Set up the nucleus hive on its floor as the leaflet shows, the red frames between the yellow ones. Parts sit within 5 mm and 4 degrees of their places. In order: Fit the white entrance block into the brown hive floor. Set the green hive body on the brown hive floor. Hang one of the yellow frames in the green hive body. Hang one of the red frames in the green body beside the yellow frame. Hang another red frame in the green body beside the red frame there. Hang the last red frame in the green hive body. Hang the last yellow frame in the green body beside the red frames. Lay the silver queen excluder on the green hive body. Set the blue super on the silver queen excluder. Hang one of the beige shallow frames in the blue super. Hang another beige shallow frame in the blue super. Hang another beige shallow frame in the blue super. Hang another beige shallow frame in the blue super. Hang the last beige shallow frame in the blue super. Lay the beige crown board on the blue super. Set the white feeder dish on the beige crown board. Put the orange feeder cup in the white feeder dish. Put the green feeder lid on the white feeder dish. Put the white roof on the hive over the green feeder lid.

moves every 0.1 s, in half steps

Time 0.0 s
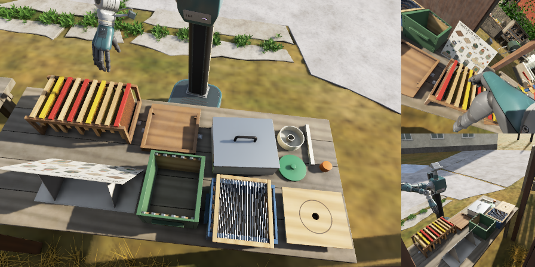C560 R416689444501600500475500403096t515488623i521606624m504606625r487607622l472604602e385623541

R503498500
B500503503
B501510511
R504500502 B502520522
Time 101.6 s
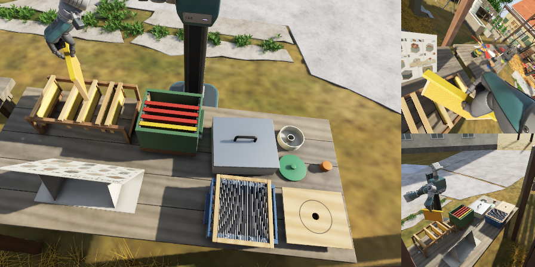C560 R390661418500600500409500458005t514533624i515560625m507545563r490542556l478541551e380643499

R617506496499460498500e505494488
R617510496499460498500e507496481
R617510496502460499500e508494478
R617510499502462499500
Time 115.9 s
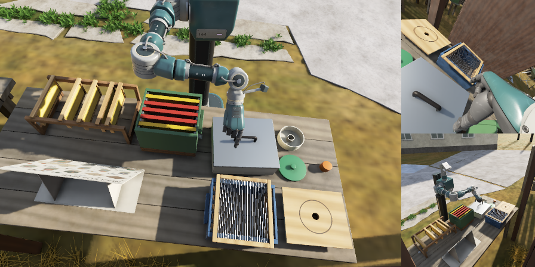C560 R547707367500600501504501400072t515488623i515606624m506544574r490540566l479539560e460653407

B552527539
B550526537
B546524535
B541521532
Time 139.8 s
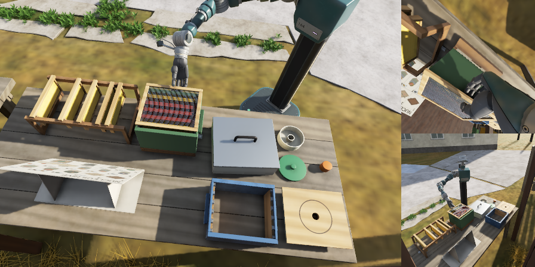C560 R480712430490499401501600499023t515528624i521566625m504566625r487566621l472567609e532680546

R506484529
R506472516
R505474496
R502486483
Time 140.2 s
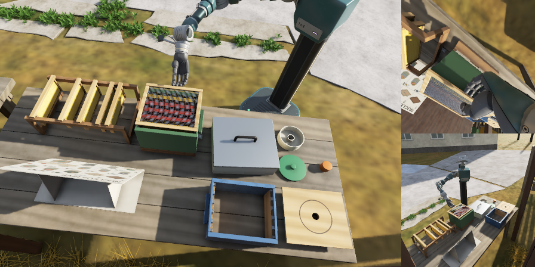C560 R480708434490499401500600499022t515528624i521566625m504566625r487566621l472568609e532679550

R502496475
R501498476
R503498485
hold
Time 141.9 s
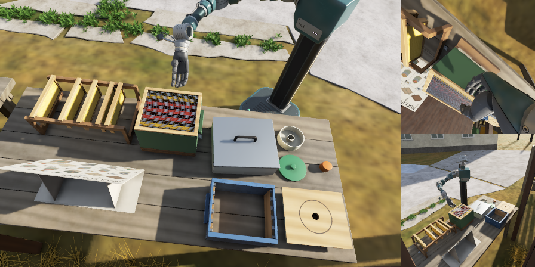C560 R480705432490499401501600499031t515524624i521570625m504570625r487571621l472573609e531678549

R504398515e493460514
R504400499e492458499
R503426497e495470497
R504462499e497486497
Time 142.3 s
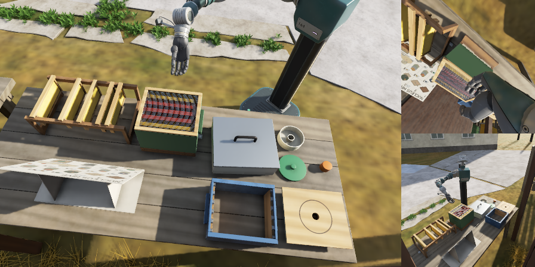C560 R480686434490499401500600499036t515521624i521572625m504573625r487573621l472575609e530670551

R503484500
hold
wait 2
B502498504
B504495511
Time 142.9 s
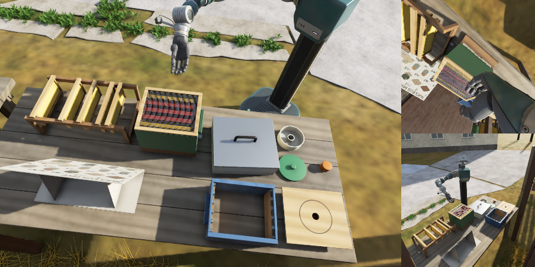C560 R480685434490499400500600499036t515521624i521572625m504573625r487573621l472575609e530669550

B507492520
B509489528
B512486536
B514483543
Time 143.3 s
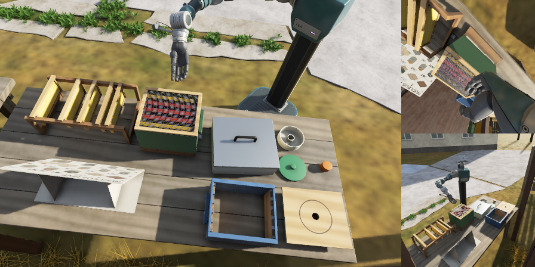C560 R482685422497499400501600499036t515521624i521572625m504573625r487573621l472575609e522669542

B517480550
B519477557
B522475564
B524473569
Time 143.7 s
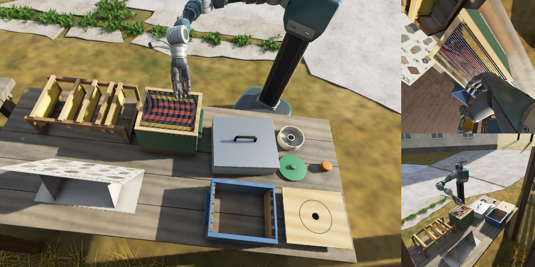C560 R487685397513499401501600499036t515521624i521572625m504573625r487573621l472575609e509669522

B526472574
B527470578
B529469582
B530468584
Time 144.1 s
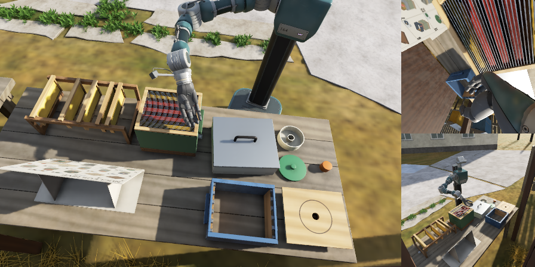C560 R502685365534499406501600500036t515521624i521572625m504573625r487573621l472575609e495669491

B531467587
B531467588
B531466589
B531466589
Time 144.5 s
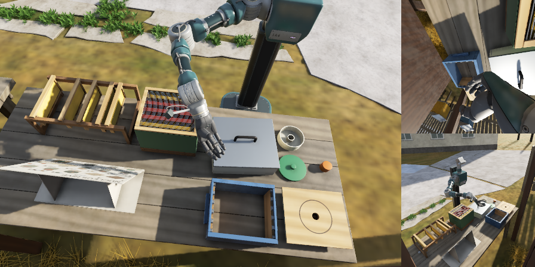C560 R522685336554499416501600500036t515521624i521572625m504573625r487573621l472575609e489669454

B531466588
B530468586
B529469583
B528470580
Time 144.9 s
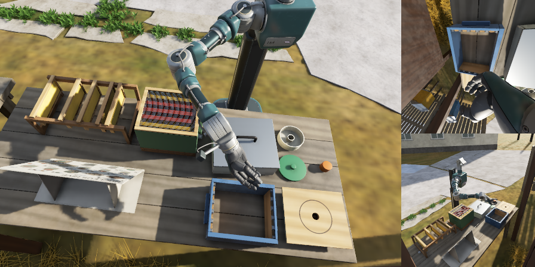C560 R553686310573499432501600500036t515521624i521572625m504573625r487573621l472575609e491669416

B527470576
B525472572
B522474567
B520477560
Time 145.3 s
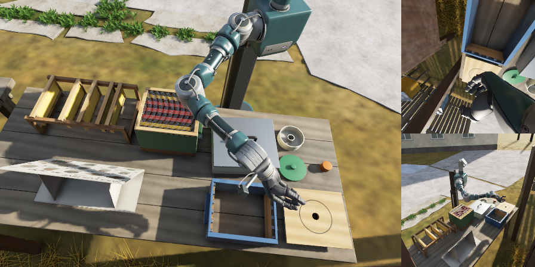C560 R587686293587499451501600500036t515521624i521572625m504573625r487573621l472575609e500669386

B518479553
B516482547
B513485540
B511488532
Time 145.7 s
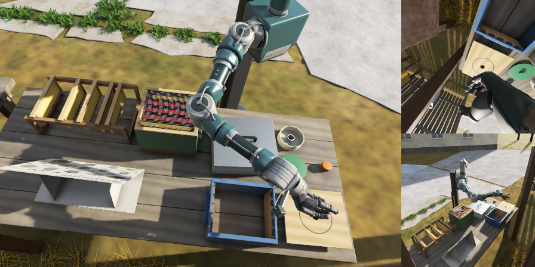C560 R607685288593499462501600500036t515521624i521572625m504573625r487573621l472575609e510669367

B508490523
B505493516
hold
hold
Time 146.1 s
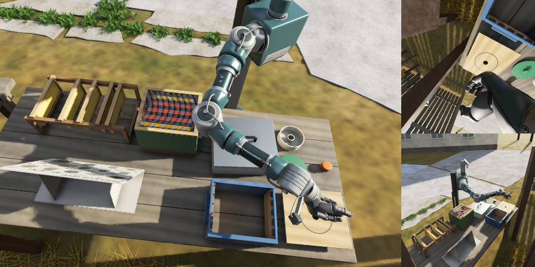C560 R617685286595499468501600500036t515521624i521572625m504573625r487573621l472575609e514669360

hold
R480510498492490509500 B500500501
R455522490483478520500
R433532486475466529500
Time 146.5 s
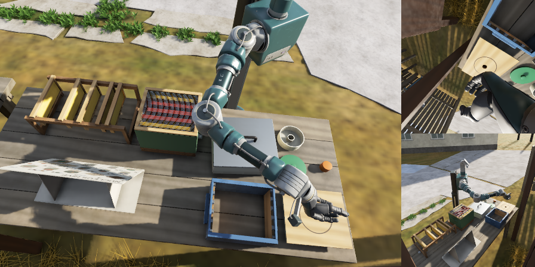C560 R613688285597504475495600495036t515521624i521572625m504573625r487573621l472575609e513669361

R428534485471460534500
R426532486468458537500
R430530488467458538500
R433530488467458538500
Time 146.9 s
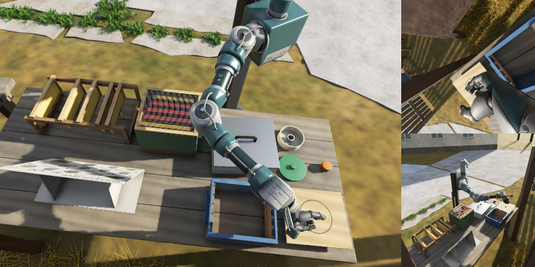C560 R599696283597525500476592469036t515521624i521572625m504573625r487573621l472575609e512669361

R436530489468458537500
R437528487468458537500
R439528489468458540500
R440528490468458540500
